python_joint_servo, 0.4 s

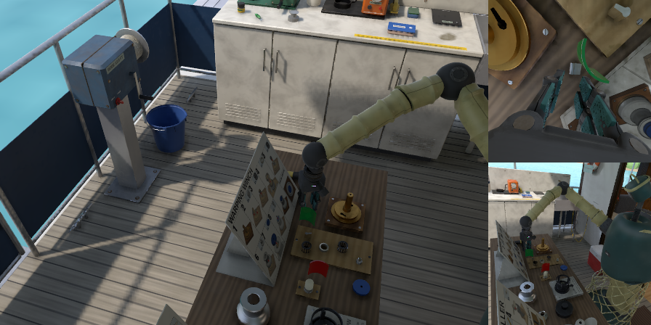R joints 131 43 36 102 -64 -63 -79, 749 -311 862, 0 0 -100, 89 47 0, 30. Torso joints 511. Camera 654 686 1960, 24 -70 -68, -95 -32 0
arm.servo_j([2.282, 0.747, 0.624, 1.781, -1.112, -1.108, -1.378])
arm.gripper.move(0.030)
torso.move(0.511)

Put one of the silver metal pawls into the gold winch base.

arm.servo_j([2.280, 0.747, 0.622, 1.782, -1.115, -1.102, -1.376])
